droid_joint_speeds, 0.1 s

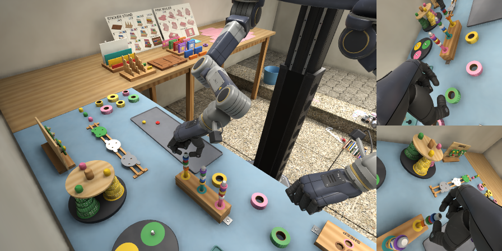R joints -13 61 -53 53 7 -107 100, 584 -8 943, 2 -3 -100, 58 -82 3, 10, tips 18 29 106, 17 65 108, 7 44 72, -10 40 62, -22 39 56. L joints 80 63 -84 90 89 -67 -45, 471 321 941, 1 -2 -100, -66 75 -2, 11, tips 18 -29 106, 17 -65 108, 7 -44 74, -10 -40 66, -22 -39 60. Torso joints 630. Base. Camera 907 356 1444, -53 -58 -62, -74 67 0

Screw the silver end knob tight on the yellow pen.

[0.79, -0.37, -0.37, 1.08, 0.10, 0.83, -1.51, 0.90, 0.000, 0.000, 0.000, 0.000, 0.000, 0.000, 0.000, 0.000, 0.000, 0.002, -0.005, 0.011, 0.000, 0.000, 0.000, 0.00, -0.01, 0.00, -0.02, 0.01, 0.00, -0.02, 0.89, 0.000, 0.000, 0.000, 0.000, 0.000, 0.000, 0.000, 0.000, 0.000, 0.000, 0.000, 0.000, 0.000, 0.000, 0.000, 0.001, 0.000, 0.000, 0.00]
